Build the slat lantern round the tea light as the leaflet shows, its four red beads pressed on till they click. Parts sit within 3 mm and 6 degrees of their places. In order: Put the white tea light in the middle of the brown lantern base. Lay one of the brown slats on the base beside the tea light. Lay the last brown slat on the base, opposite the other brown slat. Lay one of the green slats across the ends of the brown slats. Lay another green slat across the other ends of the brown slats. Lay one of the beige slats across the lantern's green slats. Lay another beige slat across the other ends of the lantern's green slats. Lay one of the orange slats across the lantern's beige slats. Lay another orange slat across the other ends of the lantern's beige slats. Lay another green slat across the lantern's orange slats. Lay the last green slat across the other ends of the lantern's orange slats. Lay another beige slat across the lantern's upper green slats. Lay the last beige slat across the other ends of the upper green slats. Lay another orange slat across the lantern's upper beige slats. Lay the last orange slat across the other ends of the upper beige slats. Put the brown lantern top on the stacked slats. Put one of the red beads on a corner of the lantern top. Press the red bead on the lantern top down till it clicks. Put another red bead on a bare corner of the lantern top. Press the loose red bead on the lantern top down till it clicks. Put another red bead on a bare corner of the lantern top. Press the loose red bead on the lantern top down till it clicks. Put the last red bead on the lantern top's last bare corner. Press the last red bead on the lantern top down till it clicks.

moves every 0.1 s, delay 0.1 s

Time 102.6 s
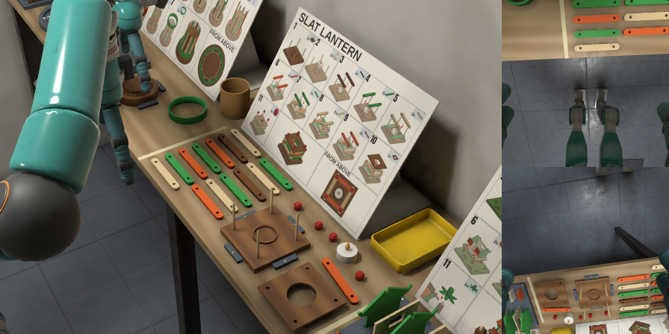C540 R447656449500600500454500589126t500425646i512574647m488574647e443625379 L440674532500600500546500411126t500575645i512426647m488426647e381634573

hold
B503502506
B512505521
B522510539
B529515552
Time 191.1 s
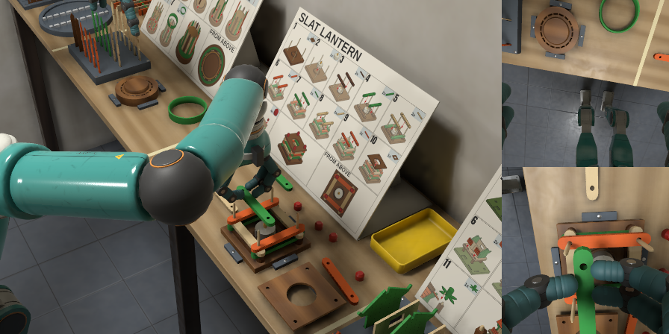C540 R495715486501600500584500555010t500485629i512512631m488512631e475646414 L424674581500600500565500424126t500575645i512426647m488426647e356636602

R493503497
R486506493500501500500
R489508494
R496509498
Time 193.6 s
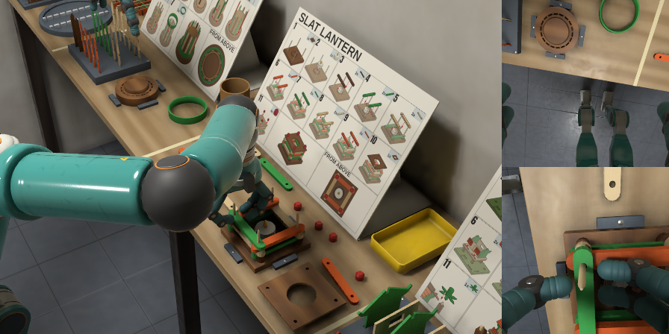C540 R491727484500600500584500554019t500481629i512518631m488517631e475648413 L424674581500600500565500424126t500575645i512426647m488426647e356636602

R500486500
R500476500
R501469502500498500500
R508472514500486500500
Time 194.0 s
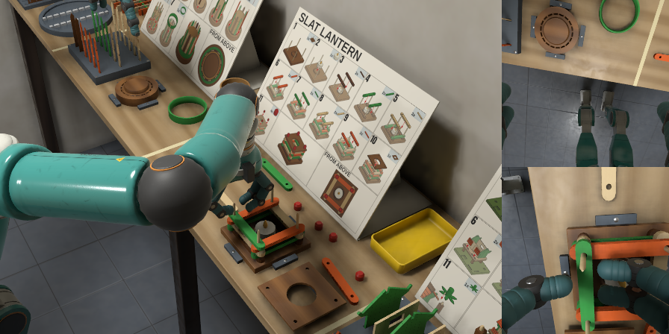C540 R492716485500600500582500557019t500481629i512518631m488517631e474646412 L424674581500600500565500424126t500575645i512426647m488426647e356636602

R516481527500473500500
R521491537499465500500e513495539
R523498541500462500500
R523502541500460500500
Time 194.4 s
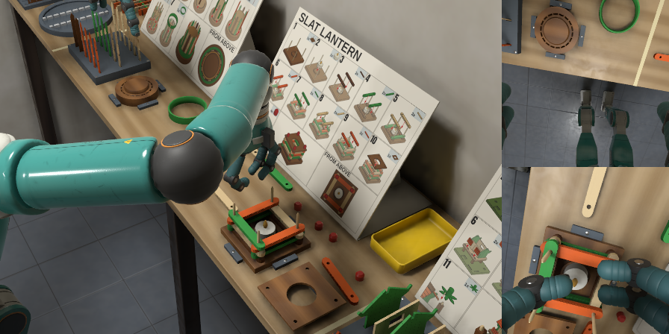C540 R499713499500600500548500587019t500481629i512518631m488517631e479645427 L424674582500600500565500424126t500575645i512426647m488426647e356636602

R523504539500460499500
R522509538501460499500
R520515536501461499500e505510540
R519522534500461499500
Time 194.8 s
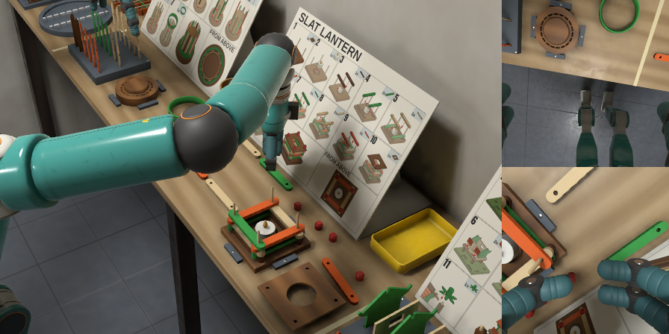C540 R508717516499600500491500600019t500481629i512518631m488517631e482649446 L424674581500600500565500424126t500575645i512426647m488426647e356636602

R518526531500462499500
R513524523500470500500
R509517515501479500500
R505508507501489499500
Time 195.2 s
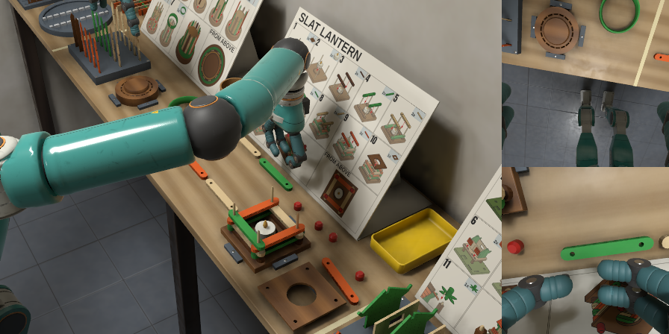C540 R514727526499600500448500585019t500481629i512518631m488517631e482657460 L424674582500600500565500424126t500575645i512426647m488426647e356636602

R501502502
R500500500500499499500
hold
hold
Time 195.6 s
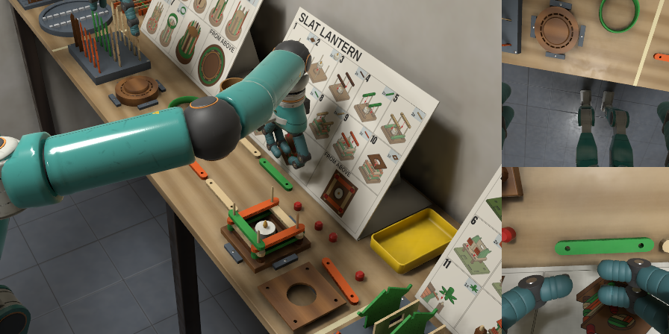C540 R514728527500600500445500583019t500481629i512518631m488517631e482657460 L424674581500600500565500424126t500575645i512426647m488426647e356636602

Rm500492502
Rm500493503
Rm500494503
Rm500499504
Rm500502504
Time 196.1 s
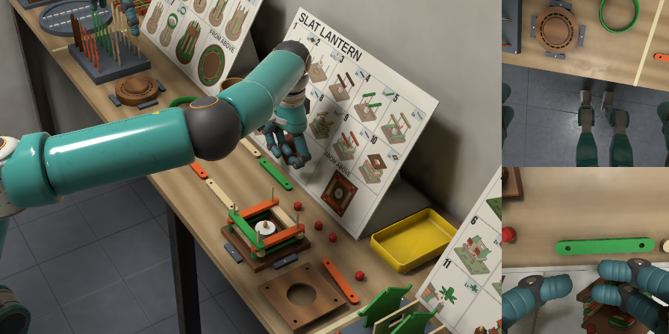C540 R514728527500600500445500583016t500481629i512518631m488511635e482657460 L424674581500600500565500424126t500575645i512426647m488426647e356636602

Rm500504504
Rm500504504
Rm500504504
Rm500504504
Rm500504504
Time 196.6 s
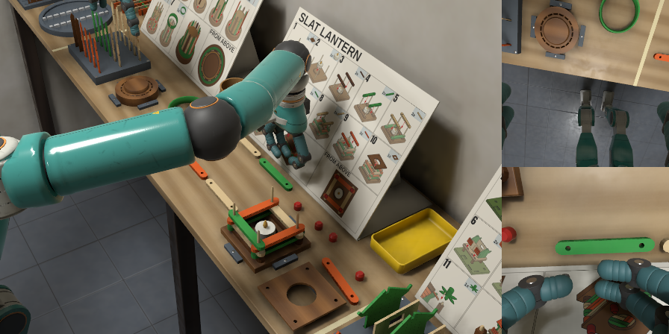C540 R514728527500600500445500583020t500481629i512518631m488519642e482657460 L424674581500600500565500424126t500575645i512426647m488426647e356636602

Rm500505504
Rm500505504
R500501500m500504503
R498506499m500503502
R497511498
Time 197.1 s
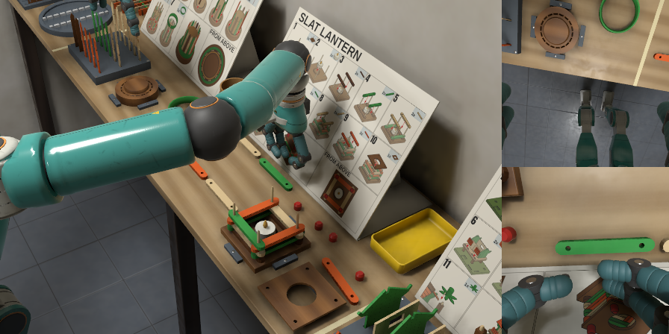C540 R514728527500600500445500583023t500481629i512518631m488524646e482658460 L424674581500600500565500424126t500575645i512426647m488426647e356636602

R496515497
R496516497
R497514498e501503500
R497511498
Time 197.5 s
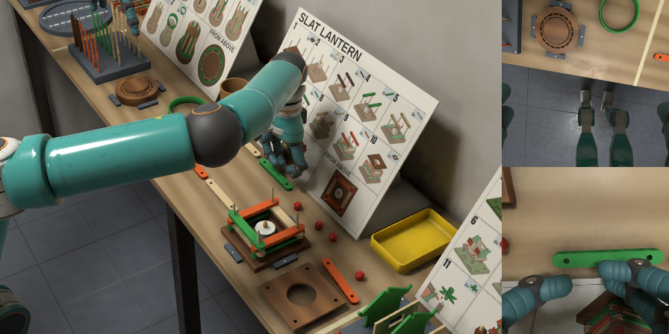C540 R512735525500600500445500584023t500481629i512518631m488525647e482660458 L424674581500600500565500424126t500575645i512426647m488426647e356636602

R491505495
R486502491
R490500493
hold
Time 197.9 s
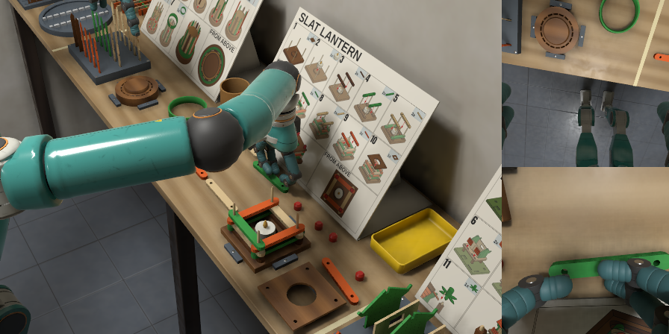C540 R508736523500600500445500583023t500481629i512518631m488525647e483659454 L424674581500600500565500424126t500575645i512426647m488426647e356636602

hold
hold
R501492501m500511489
R501485502500503500500m500507484
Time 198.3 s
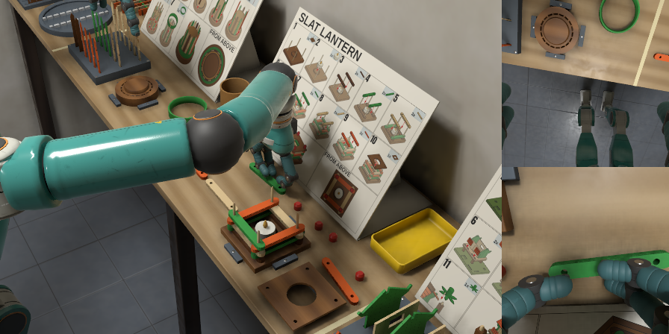C540 R508735523500600500445500583024t500481629i512518631m488526645e483659454 L424674581500600500565500424126t500575645i512426647m488426647e356636602

R498488505500517500500
R495497507500532500500m500497492e499495507
R493500509500538500500m500492497e498494507
R493500509500539500500m500488499e498495507
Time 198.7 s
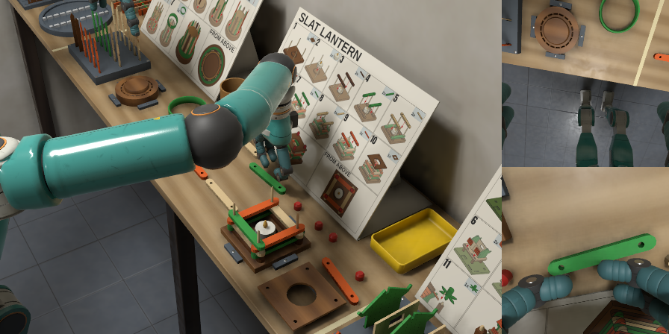C540 R507732525500600500474500597025t500481629i512518631m488529631e482656456 L424674581500600500565500424126t500575645i512426647m488426647e356636602

R493499509500540500500t500502499i500497498m500499499
R493500509500540500500t500501500i500500499m500498500
R493500509500540500500t500499499i500499499m500499499
R493500509500539500500t500503497i500496498m500493498e499497508
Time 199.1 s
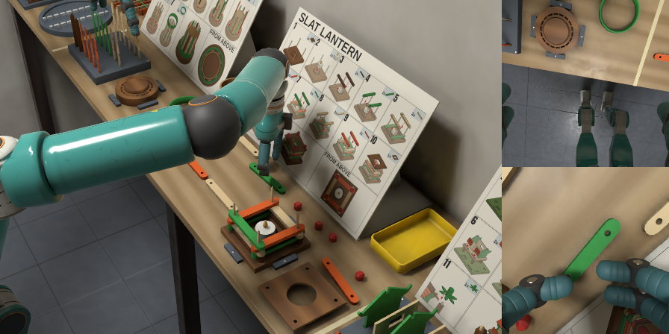C540 R504732529500600500533500594021t500482629i512517630m488523630e482655460 L424674581500600500565500424126t500575645i512426647m488426647e356636602

R493500509500539500500t500500501i500501500m500496500e498496508
R494500508500537500500t500500501i500500501m500500501e499496507
R495500506500527500500t500503500i500498500m500499500e499497505
R497500504500515500500t500499501i500502501m500499501e500498503
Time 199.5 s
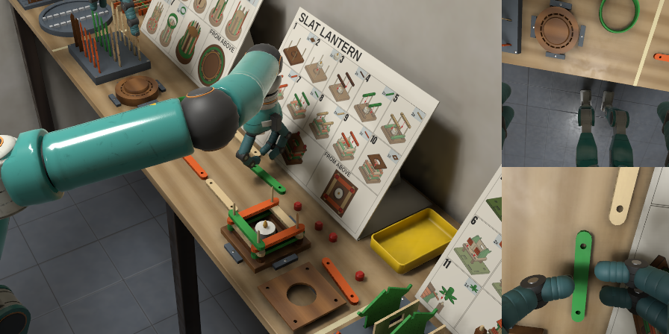C540 R501732533500600500578500563018t500482629i512516630m488519630e481654463 L424674581500600500565500424126t500575645i512426647m488426647e356636602

R499500501500507500500e500499501
hold
hold
R499510499501495500500
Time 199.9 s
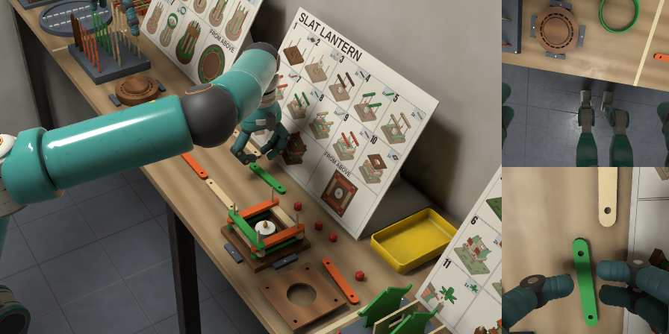C540 R500732533500600500584500555019t500482630i512517630m488518631e480654463 L424674581500600500565500424126t500575645i512426647m488426647e356636602

R498518498500491500500
R499519498500493500500
R500514500
R500508500
